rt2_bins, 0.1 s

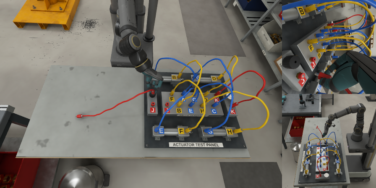R 481 156 971, 52 -1 -85, 9 100 4, 3, tips 13 28 104, 13 51 105, 6 38 53. Base. Camera 753 80 1482, -45 4 -89, -2 100 5

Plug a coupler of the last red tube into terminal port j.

0 130 135 127 127 125 150 255 128 128 128 128 128 128 128 128 128 128 128 128
